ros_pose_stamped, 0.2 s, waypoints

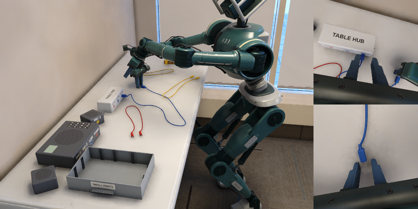R 530 -282 753, -1 -1 -100, 64 77 -1, 26. L 604 -120 897, 54 -22 -82, -37 -93 1, 26. Base. Camera 649 1466 1525, -11 -88 -46, -99 15 -4
right_pose: {position: {x: 0.5297, y: -0.2817, z: 0.7531}, orientation: {x: -0.340, y: -0.940, z: 0.005, w: 0.005}}
right_gripper: {position: 0.0259}
left_pose: {position: {x: 0.6040, y: -0.1202, z: 0.8972}, orientation: {x: 0.936, y: -0.178, z: 0.298, w: 0.062}}
left_gripper: {position: 0.0259}
base: {forward: 0.0000, left: 0.0000, turn_left: 0.000}

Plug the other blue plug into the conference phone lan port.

right_pose: {position: {x: 0.5293, y: -0.2820, z: 0.7492}, orientation: {x: -0.340, y: -0.940, z: 0.005, w: 0.005}}
left_pose: {position: {x: 0.6039, y: -0.1203, z: 0.8974}, orientation: {x: 0.936, y: -0.178, z: 0.298, w: 0.062}}
